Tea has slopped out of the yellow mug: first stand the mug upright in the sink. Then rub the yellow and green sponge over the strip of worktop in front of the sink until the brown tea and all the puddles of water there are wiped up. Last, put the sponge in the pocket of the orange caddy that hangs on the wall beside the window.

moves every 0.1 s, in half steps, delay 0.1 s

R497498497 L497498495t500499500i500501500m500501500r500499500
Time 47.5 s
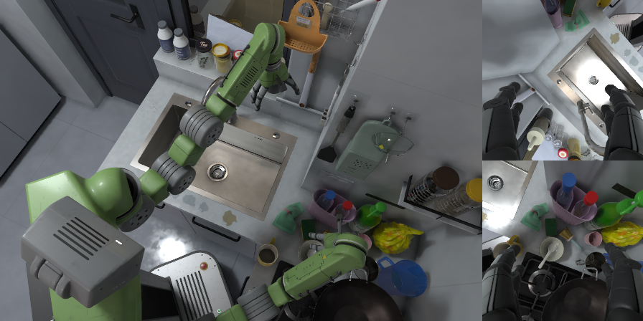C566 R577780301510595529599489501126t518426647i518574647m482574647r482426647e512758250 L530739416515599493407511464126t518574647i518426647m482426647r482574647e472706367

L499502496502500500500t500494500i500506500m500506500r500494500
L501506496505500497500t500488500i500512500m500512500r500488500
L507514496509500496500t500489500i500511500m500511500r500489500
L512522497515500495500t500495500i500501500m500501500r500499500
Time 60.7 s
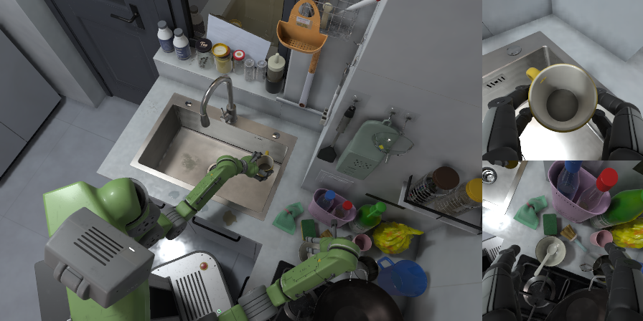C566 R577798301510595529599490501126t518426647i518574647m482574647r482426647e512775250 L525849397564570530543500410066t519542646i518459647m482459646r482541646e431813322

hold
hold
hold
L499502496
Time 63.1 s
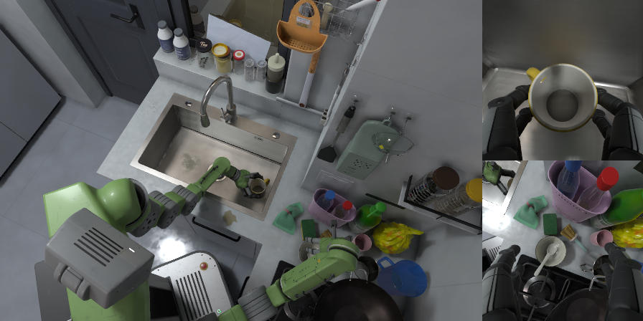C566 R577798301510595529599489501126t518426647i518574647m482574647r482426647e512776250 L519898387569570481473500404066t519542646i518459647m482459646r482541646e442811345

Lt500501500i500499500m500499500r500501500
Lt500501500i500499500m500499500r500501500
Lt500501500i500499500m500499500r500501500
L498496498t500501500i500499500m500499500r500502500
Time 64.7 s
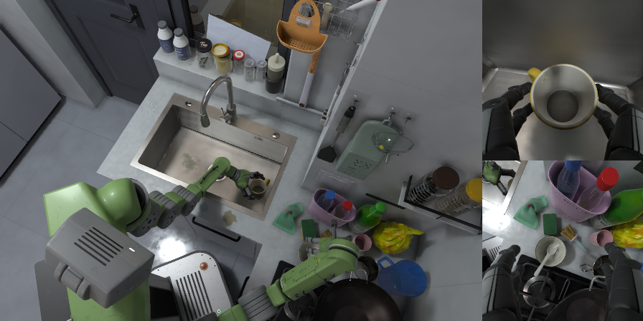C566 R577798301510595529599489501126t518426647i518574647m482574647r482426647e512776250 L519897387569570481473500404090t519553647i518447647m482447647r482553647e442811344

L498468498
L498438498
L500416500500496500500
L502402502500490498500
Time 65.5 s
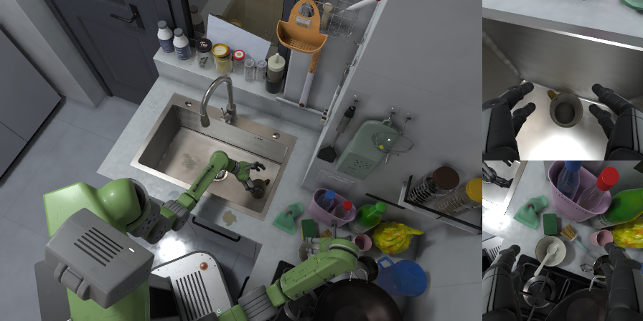C566 R577798301510595529599490501126t518426647i518574647m482574647r482426647e512776250 L521868390571570494491500400090t519553647i518447647m482447647r482553647e434814331

L511414514499464496500
L513414512501464496500
L518412498501466496500
L522412479499470496500t500497500i500502500m500503500r500497500e496500480
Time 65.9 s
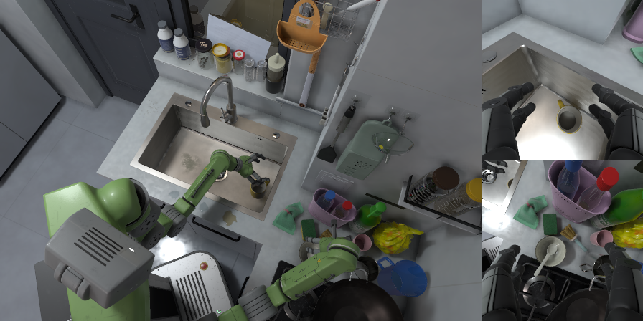C566 R577798301510595529599490501126t518426647i518574647m482574647r482426647e512776250 L524849393572568514519500402090t519553647i518447647m482447647r482553647e431814325

L530430450501480496500t500491500i500507500m500509500r500491500e493502477
L535450425501490494500t500488500i500511500m500512500r500488500e488502472
L535470408501502494500i500511500m500512500r500488500e481500471
L531488401501510494500t500495500i500511500m500505500r500495500e480502476
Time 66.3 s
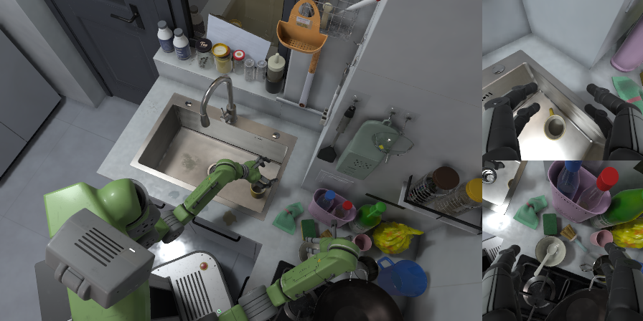C566 R577798301510595529599490501126t518426647i518574647m482574647r482426647e512776251 L531835381572566523531499405072t519543647i518455647m482457647r482543647e429814319

L531494401501514494500t500497500i500505500m500505500r500495500e479504480
L531496401501514494500t500497500i500505500m500504500r500496500e482502483
L532494403500514492500i500504500m500504500r500496500e485502489
L531496401501514494500t500489498i500517496m500516497r500484497e488502492
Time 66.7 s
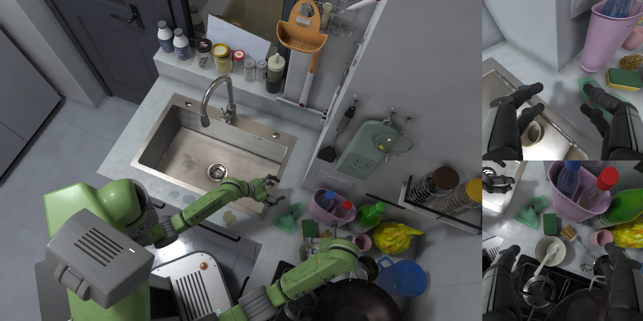C566 R577798301510595529599489501126t518426647i518574647m482574647r482426647e512776251 L538834360576562517522500403060t519538647i518463647m482463647r482537647e424814314

L531496401501514494500t500497500i500504500m500504500r500496500e493502495
L531494401501514494500t500501500i500496500m500497500r500503500e498500498
L530496403501514494500m500493501e502502500
L527496410501512494500e506502501
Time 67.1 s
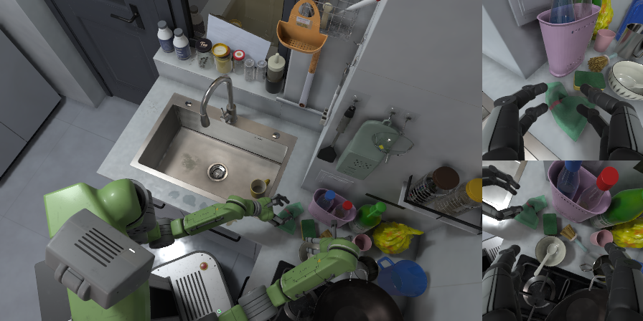C566 R577798301510595529599489501126t518426647i518574647m482574647r482426647e512776251 L546833338580559510513500401052t519535646i518467646m482467646r482533646e422814313

L521496428501510494500e508502500
L515496448499508496500
L508498472500506498500
hold
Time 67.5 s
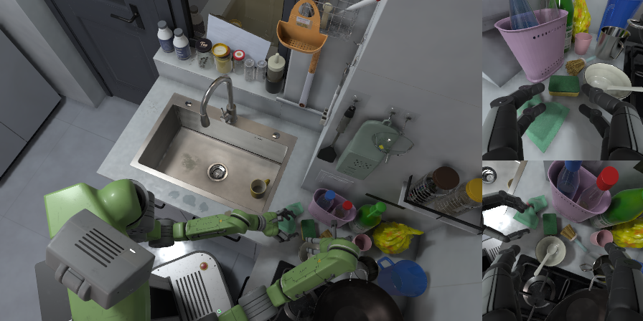C566 R578798301510595529599489501126t518426647i518574647m482574647r482426647e512776251 L550832324583556505506500400056t519536646i518464646m482465646r482536646e423815313

hold
hold
hold
hold
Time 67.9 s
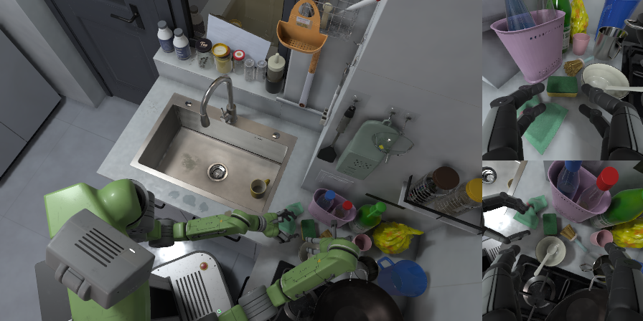C566 R577798301510595529599489501126t518426647i518574647m482574647r482426647e512776251 L550832323583556505505500400056t519536646i518464646m482465646r482536646e424815313

L498498500
hold
hold
L498500500
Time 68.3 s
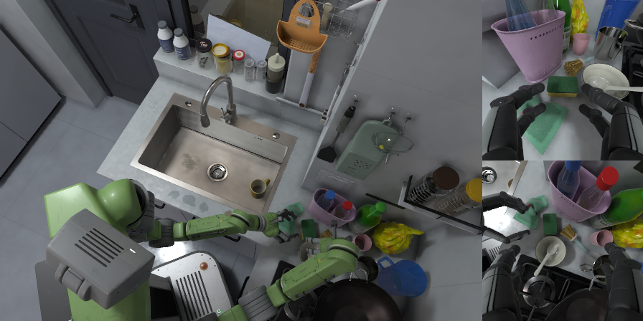C566 R577798301510595529599490501126t518426647i518574647m482574647r482426647e512776251 L550832324583556505505500400056t519536646i518464646m482465646r482536646e423815313

hold
L502500500
L521508502
L544518505
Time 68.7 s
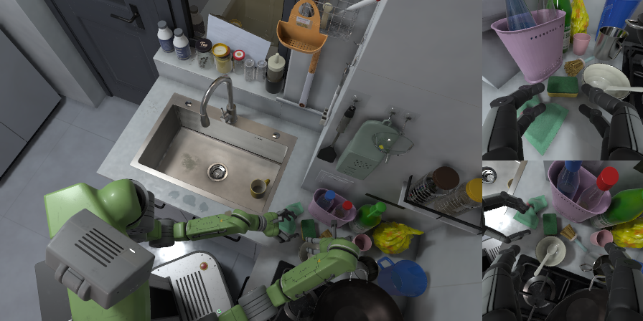C566 R577798301510595529599489501126t518426647i518574647m482574647r482426647e512776251 L551833324583556504505500400056t519536646i518464646m482465646r482536646e424815313

L563524507
L571528507
L555530506
L531528503
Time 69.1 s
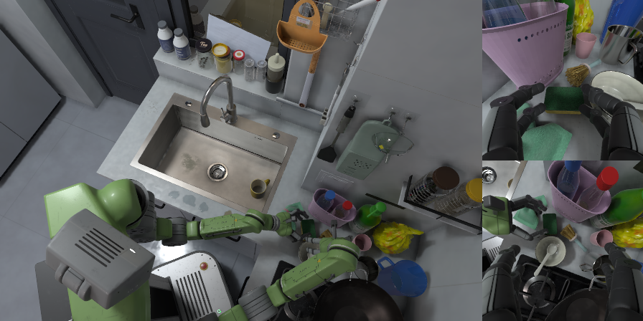C566 R578798301510595529599489501126t518426647i518574647m482574647r482426647e512776251 L565839325583556504505500400056t519536646i518464646m482465646r482536646e436814314

L512524499
L500516500
L494508501
L493506506r500500501
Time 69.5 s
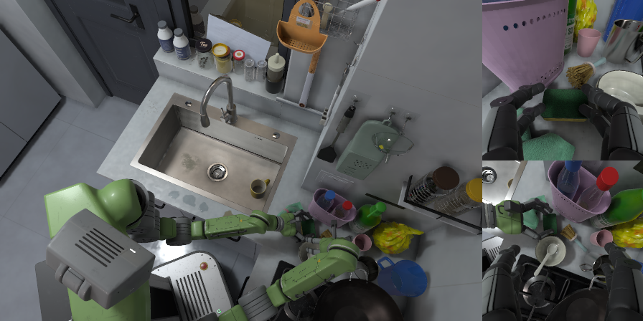C566 R577798301510595529599489501126t518426647i518574647m482574647r482426647e512776251 L568843326583556504505500400056t519536646i518464646m482465646r482536646e439814315

L489502515m500499501r500500501
L480502523
L475502528
L477500527
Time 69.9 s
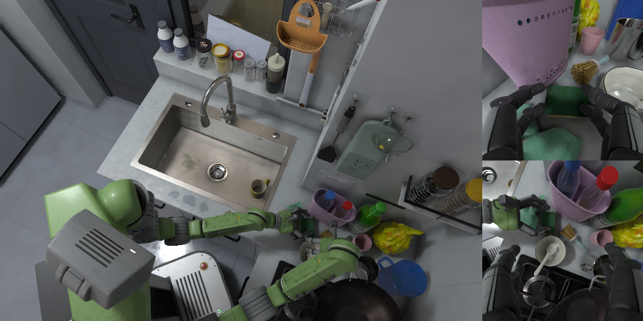C566 R578798301510595529599490501126t518426647i518574647m482574647r482426647e512776251 L565844329583556504505500400056t519536646i518464646m482464647r482538647e438815315

L485500518r500497500
L491500506t500503501i500496501m500497500r500501500
L497492503t500509500i500491500m500492499r500507499
L502486498t500514500i500486500m500486499r500514499
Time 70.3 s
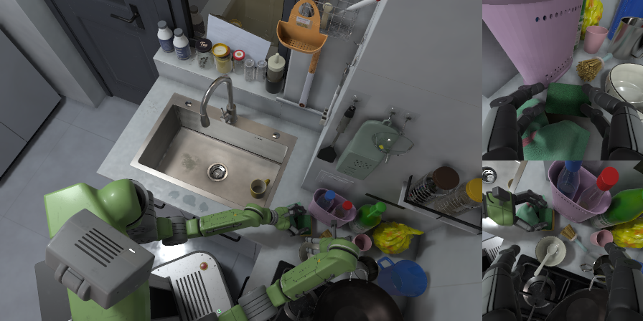C566 R577798301510595529599489501126t518426647i518574647m482574647r482426647e512776251 L563843332583556504505500400060t519538647i518462647m482462647r482539647e435815315

L512488487t500513500i500487500m500486500r500517499
L518490478i500491500m500491500r500515499
L513494483
Lr500499500
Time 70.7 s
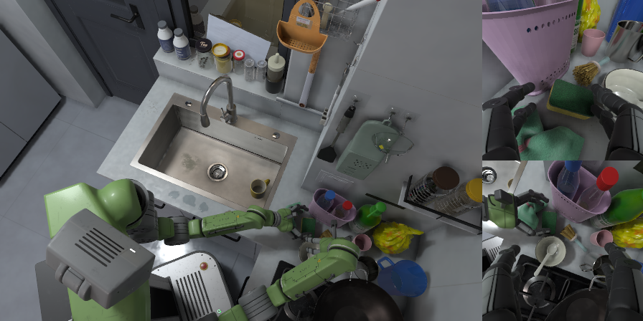C566 R578798301510595529599489501126t518426647i518574647m482574647r482426647e512776251 L566842329583556504505500400088t519552647i518448647m482448647r482557646e437814315

Lr500495501
hold
L498498498500502500500t500498500i500502500m500502500r500496501
L500500500500510500500i500504500m500504500r500496500
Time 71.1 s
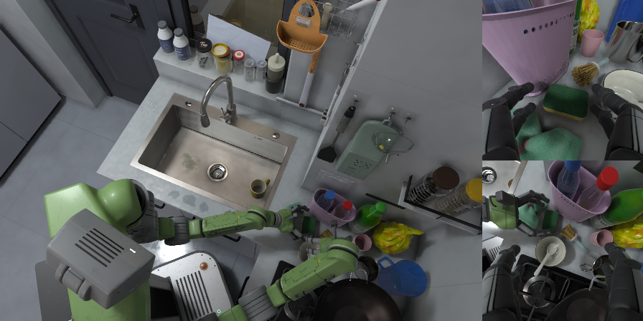C566 R577798301510595529599489501126t518426647i518574647m482574647r482426647e512776251 L566841329583556504505500400089t519553647i518447647m482447647r482554647e438814315

L504500499500520500500t500491500i500514500m500514500r500487500
L508500498500528500500t499500500i500502500m500502500r500498500
L508502498500530500500t500502500i500497500m500497500
L506508499500522500500
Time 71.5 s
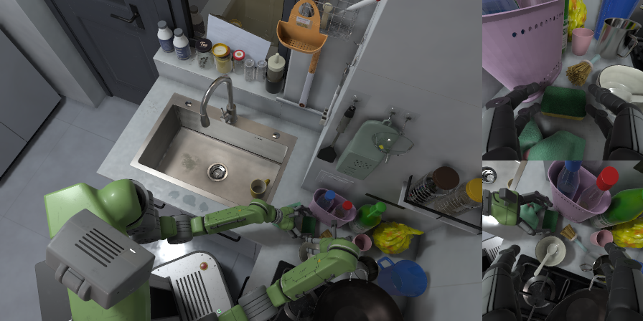C566 R577798301510595529599489501126t518426647i518574647m482574647r482426647e512776251 L567842329582556491489500401078t518549647i518455647m482455647r482547647e440814317

L504518499500514500500t500499500i500504500m500504500r500497500
L504524499t500494500i500505500m500505500
L502528498t500494500
L500520498i500505500m500505500r500495500
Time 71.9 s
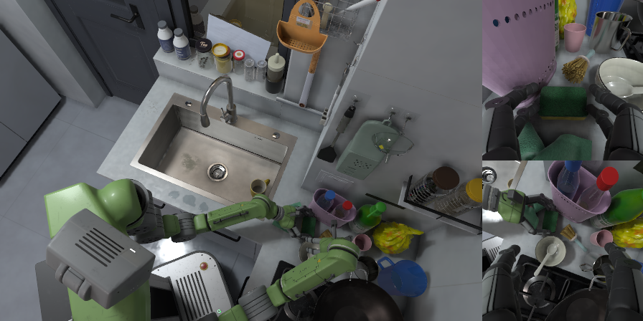C566 R577798301510595529599489501126t518426647i518574647m482574647r482426647e512776251 L569846328581556484480500402076t519547647i518455647m482454647r482548647e443814319

Lt500498500
Lm500505500r500495500
L498504498t500497500r500495500
L498504498t500496500r500495500
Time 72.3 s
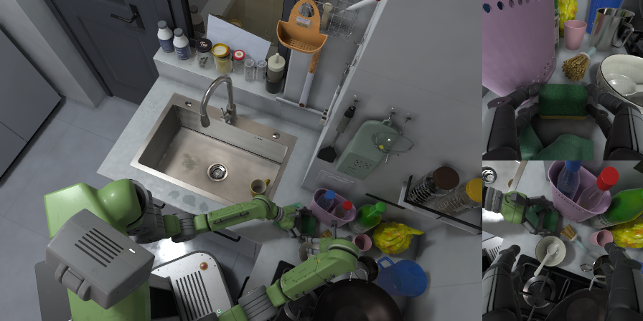C566 R577798301510595529599489501126t518426647i518574647m482574647r482426647e512776251 L569848328581556484480500402069t519544647i518459647m482456647r482547646e443814319

Lr500495500
Lr500495500
L496500499t500498500i500504500m500504500
L488484501t500494499i500510499m500511499r500490500
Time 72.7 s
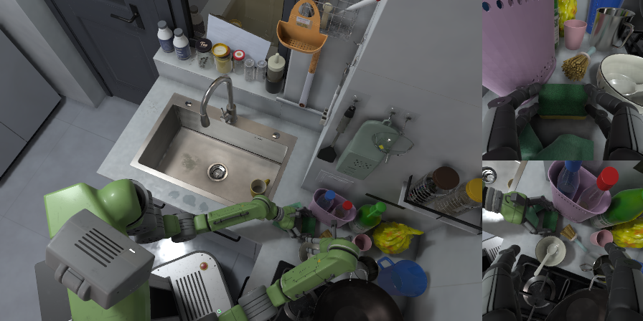C566 R577798301510595529599489501126t518426647i518574647m482574647r482426647e512776251 L569848328581556484480500402065t519540647i518459647m482456647r482545646e443814319

L480468504t500501500i500499500m500503500r500495500
L479462505i500496500m500502500
L480466502t500503500r500496500
L488478501i500498500
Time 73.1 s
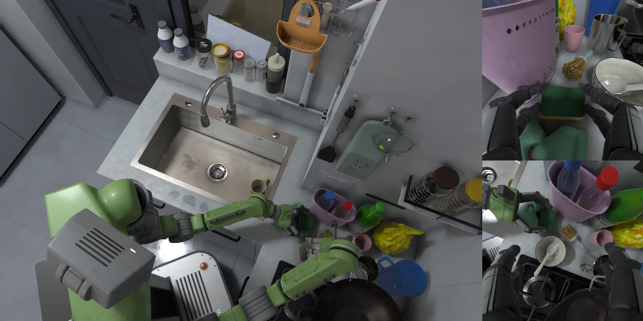C566 R578798301510595529599490501126t518426647i518574647m482574647r482426647e512776251 L565842329581556484480500402063t519540647i518461647m482458647r482543646e440814318

Lm500502500r500496500
L500498500r500496500
Lm500503500r500496500
Lr500496500
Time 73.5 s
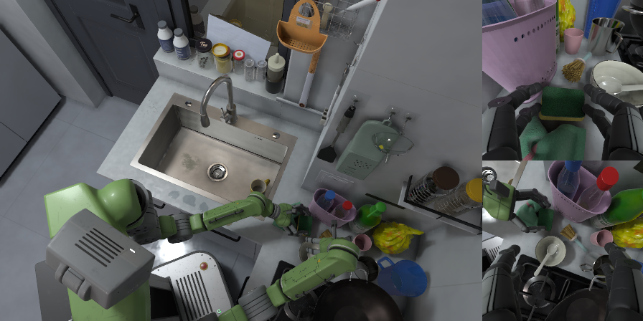C566 R578798301510595529599490501126t518426647i518574647m482574647r482426647e512776251 L564840329581556484480500402064t519540646i518460647m482458647r482541647e439814318

hold
hold
R498494498e500494500 L498494498m500504500e502498502
R498484498e500484500 L498484498e502488502
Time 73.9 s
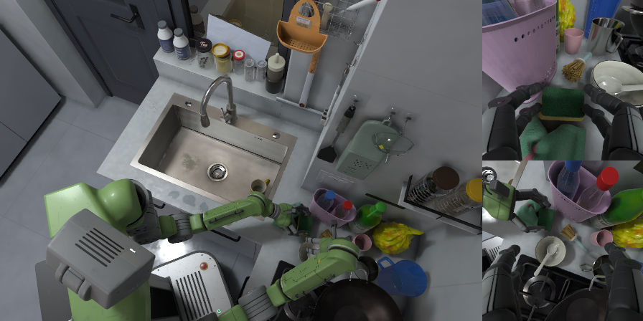C566 R577798301510595529599489501126t518426647i518574647m482574647r482426647e512776251 L564840329581556484480500402064t519540646i518460647m482458647r482540647e439814318

R498472498e502474500 L500472498e504478501
R498464498e502468502 L500464498e504474501
R498468498e502470502 L498466498e504474501
R498470498e502472502 L498470500e502474502
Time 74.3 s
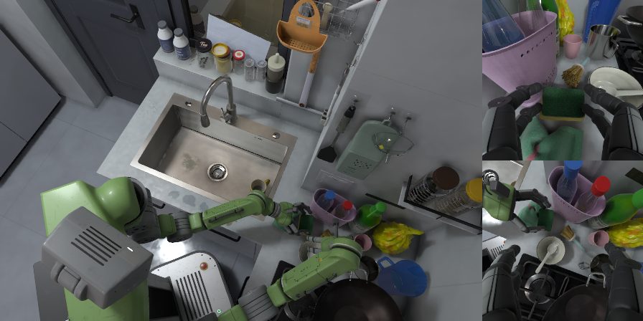C566 R578792301510595529599489501126t518426647i518574647m482574647r482426647e512771251 L564834329581556484480500402064t519540646i518460647m482459647r482540647e439810318

R498472498e502474500 L498474500e502474502
R498474500e502476500 L498474500e502474502
R498474500e502476500 L498474498e502474502
R498472498e502474500 L500472498e502474502
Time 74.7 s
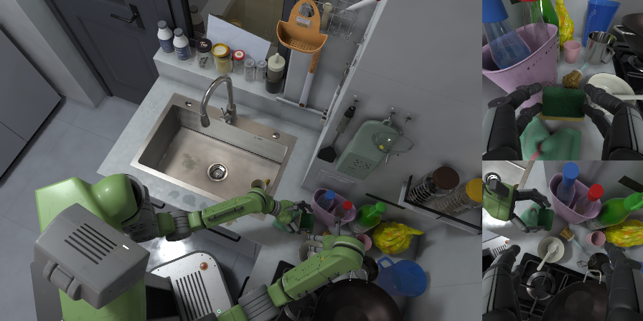C566 R578786301510595529599489501126t518426647i518574647m482574647r482426647e512765251 L564828329581556484480500402064t519540646i518460647m482459647r482540647e439804318

R498472498e502474500 L500472498e504474501
R498476498e500476500 L498474500m500504499e502474502
R498474498e500476500 L498474500r500497499e502474502
R498472498e502474500 L498474498e502474502
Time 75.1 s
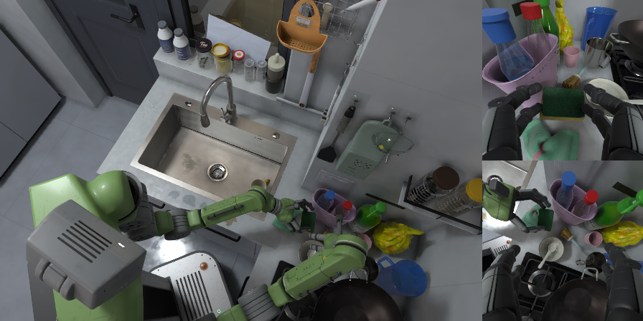C566 R578781301510595529599490501126t518426647i518574647m482574647r482426647e512759251 L564823329581556484480500402064t519540646i518460647m482460646r482540647e440799318

R498472498e502474500 L498472498e502474502
R498472498e502474500 L498472498m500502500e502474502
R498472498e502474500 L498472498r500497500e504474501
R498474498e502476500 L498474498e504474501
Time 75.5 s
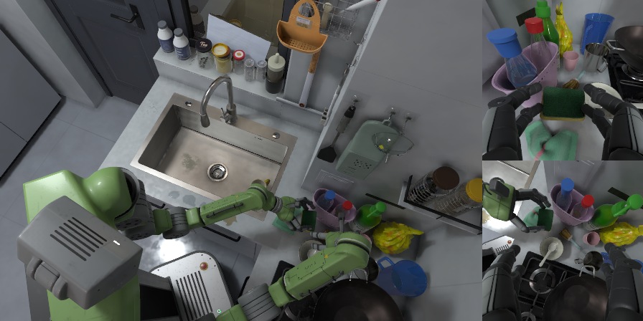C566 R578775301510595529599489501126t518426647i518574647m482574647r482426647e512754251 L564817329581556484480500402064t519540646i518460647m482461646r482540646e439793318

R498474498e502476500 L500474500m500502500e504474501
R498476498e500476500 L500476500m500501500e504474501
R498472498e502474500 L498472498e502474502
R496472499e502474502 L498472498e502474500
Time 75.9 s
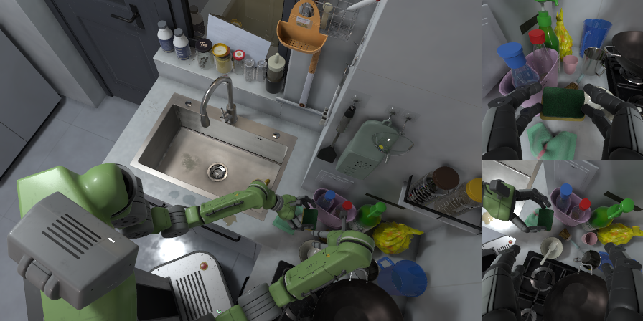C566 R578769301510595529599490501126t518426647i518574647m482574647r482426647e512748251 L564811329581556484480500402064t519540646i518460647m482460646r482540646e440787318

R496474499e502476500 L498474498e502474502
R498474498e502474500 L498474498m500502501r500498501e502474502
R498476498e502476500 L498476498e502474502
R498486498e500482500 L498486500e502476502
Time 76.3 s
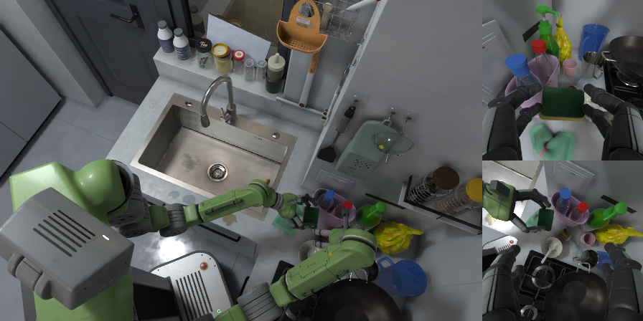C566 R577763301510595529599489501126t518426647i518574647m482574647r482426647e512743251 L564806329581556484480500402064t519540646i518460647m482459647r482541647e439782318

Re500494500 Lm500503500r500497500e502488502
hold
hold
Lm500504499r500497499
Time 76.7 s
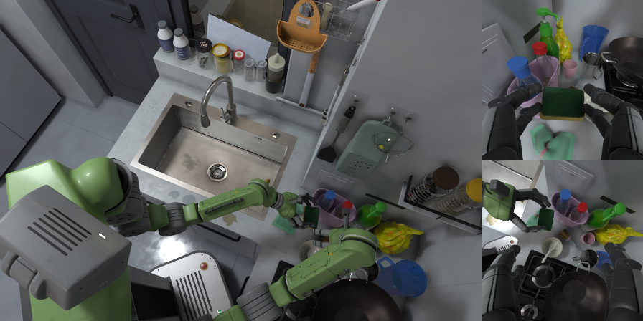C566 R577763301510595529599490501126t518426647i518574647m482574647r482426647e512741250 L564805329581556484480500402064t519540646i518460647m482459647r482541647e439779318

L498498498500502500500
L477512499500508500500r500497499
L452530498500518500500
L428546499500528500500
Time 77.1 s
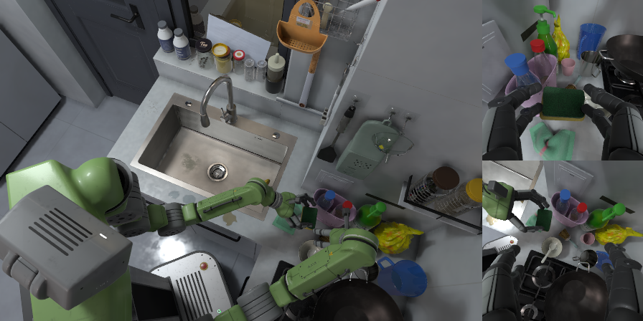C566 R578763301510595529599490501126t518426647i518574647m482574647r482426647e512741250 L561807329580556480476500403064t519540646i518460647m482460647r482540646e438779318

L414554500500534500500
L408560500500536500500
L410562499500536500500m500502500
L410564499498536500500
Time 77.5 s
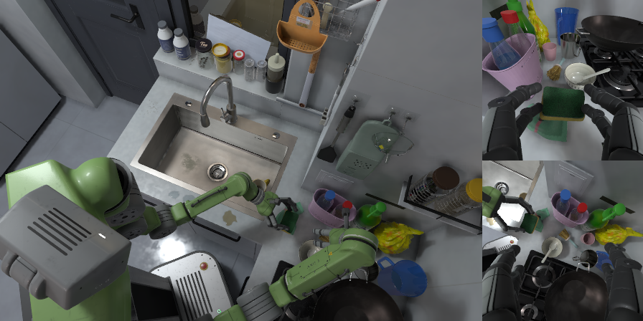C566 R577763301510595529599489501126t518426647i518574647m482574647r482426647e512741250 L542819329573556461453500412064t519540646i518460647m482460647r482540646e429781317

L410564499498536500500
L410562501500536500500
L412562501500534502500
L421560505500526502500
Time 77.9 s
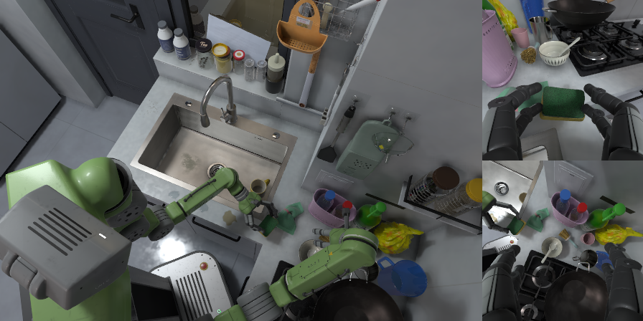C566 R577763301510595529599490501126t518426647i518574647m482574647r482426647e512741250 L523833328561555443431500427064t519540646i518460647m482460647r482540646e426782316

L432556509500516502500r500498500
L441552511
L444552514m500502499
L433536523
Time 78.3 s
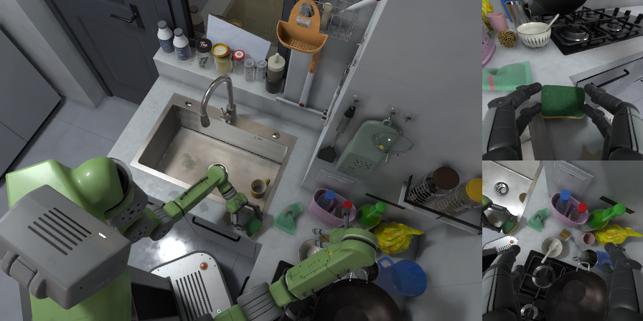C566 R577763301510595529599489501126t518426647i518574647m482574647r482426647e512741250 L508845330555555437425500434064t519540646i518460647m482459647r482540646e425783316

L419516530500496502500
L411504534500494502500
L412498536502492502500m500500501r500501500
R498498498 L411500534500492502500m500499501
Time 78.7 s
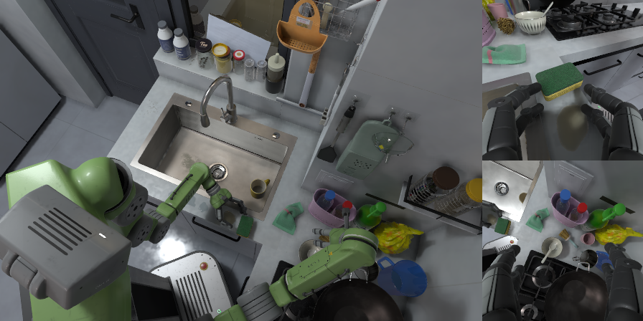C566 R577763301510595529599490501126t518426647i518574647m482574647r482426647e512741250 L491849338557556439427500432065t519540646i518459647m482461646r482539646e423783314

L412500536500494500500m500498501
L412498538500494502500m500499500
L412498538500494502500
L412498536500494502500
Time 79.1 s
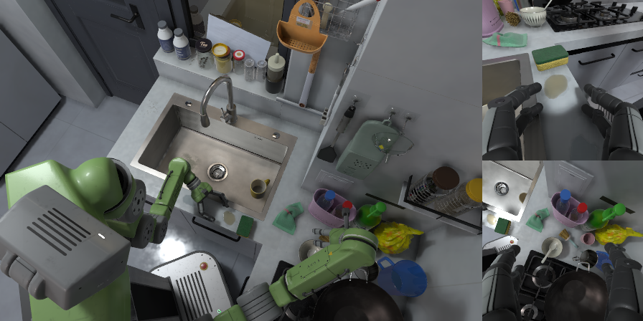C566 R577763301510595529599490501126t518426647i518574647m482574647r482426647e512741250 L472849346560555443431500428065t519540646i518459647m482460647r482540646e422783312

L410498538500492502500
L410500538500490502500
L410498538500490502500
L410498536500490502500
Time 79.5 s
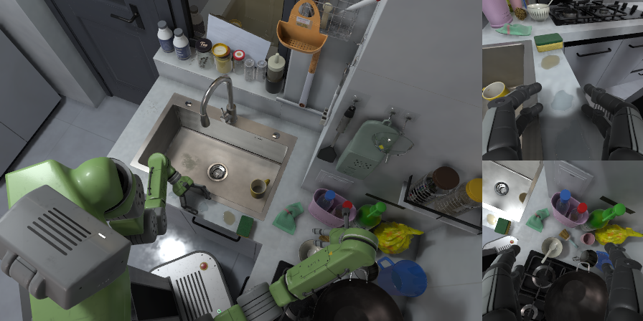C566 R577763301510595529599490501126t518426647i518574647m482574647r482426647e512741250 L453849354565555447436501423065t519540646i518459647m482460646r482540646e422782317

L410498538501488504500
L410498536501488504500
L410498536500488502500
L410498536498488502500
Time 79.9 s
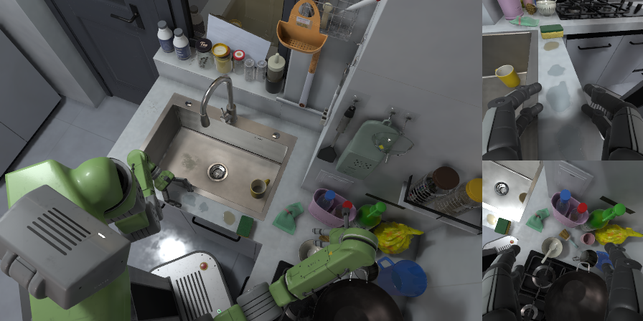C566 R577763301510595529599490501126t518426647i518574647m482574647r482426647e512741250 L433849362569555454444501417065t519540646i518459647m482460646r482540646e417780326

L408498537498488502500
L408498537500486502500
L414496535500488502500
L455498510
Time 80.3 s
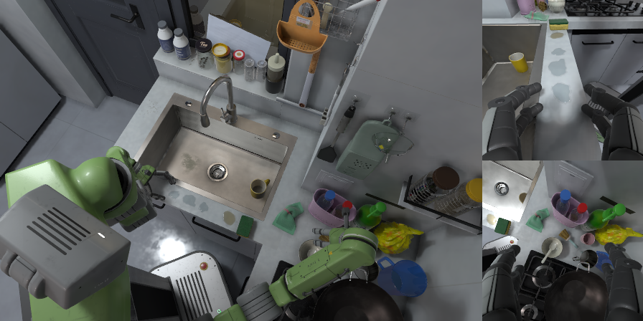C566 R577763301510595529599489501126t518426647i518574647m482574647r482426647e512741250 L414849370574555461453500412065t519540646i518459647m482460646r482540646e406777338

L508498480500502502500
L555500461500508502500
L579498460502512502500
L589498460500514500500
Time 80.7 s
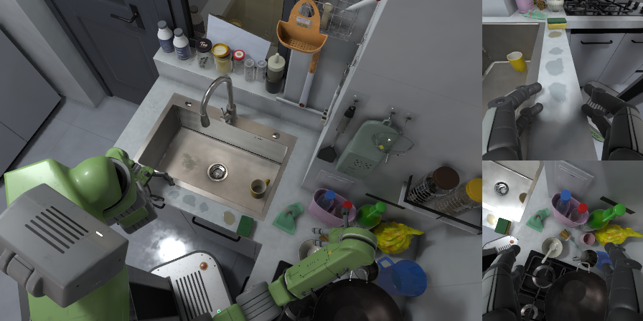C566 R577763301510595529599489501126t518426647i518574647m482574647r482426647e512741250 L418849366572556459451500413065t519540646i518459647m482460646r482540646e407777336

L588498462500514500500
L586498463500514498500
L584498463500514498500
L584500463500512498500
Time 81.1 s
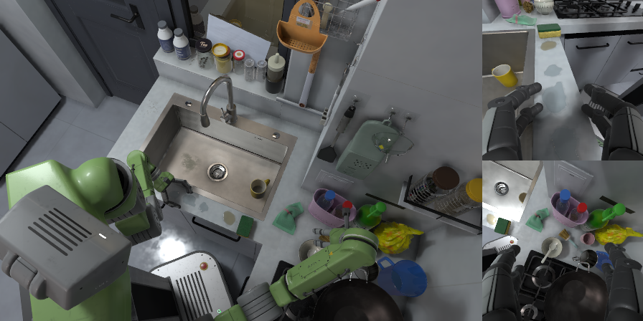C566 R577763301510595529599490501126t518426647i518574647m482574647r482426647e512741251 L437849358566556451441500419065t519540646i518459647m482460646r482540646e418779325

L586500463500510498500
L588498462500510498500
L590498462502510498500
L588500460502508498500
